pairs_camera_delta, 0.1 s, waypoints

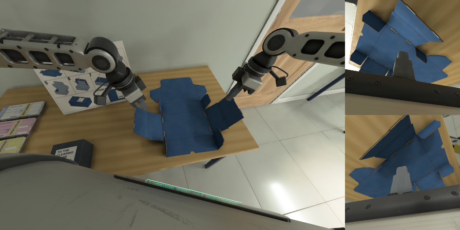R 231 -73 467, -26 57 78, -28 73 -63, 0. L -107 -33 440, 26 51 82, -53 -64 56, 0. Base. Head 12 56. Camera 535, 0 -56 -83

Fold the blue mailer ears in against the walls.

R: position x=+0 y=+7 z=-1 rotation rx=+0.3 ry=+1.9 rz=+2.3 | L: position x=+2 y=-5 z=+7 rotation rx=-1.0 ry=-2.5 rz=-1.9 | base forward=+0 left=+0 turn_left=+0.0 | head pan=+0.2 tilt=-0.5
